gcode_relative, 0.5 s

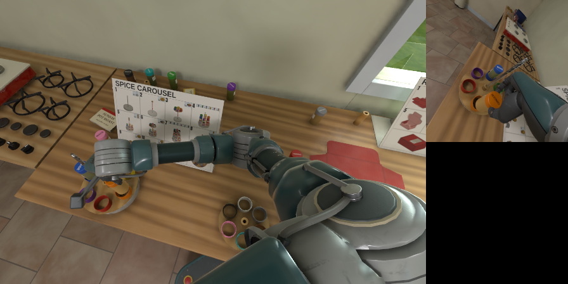R 461 127 183, 0 -1 -100, 81 58 0, 23, tips 14 20 124, 15 71 125, 7 45 63, -10 43 56, -22 42 51. Base. Head -29 57. Camera 115 -34 743, 47 -26 -84, -48 -88 0

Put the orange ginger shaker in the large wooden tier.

G91 G1 X0.0 Y4.3 Z-5.0 A0.0 B0.0 C0.2 S8.2
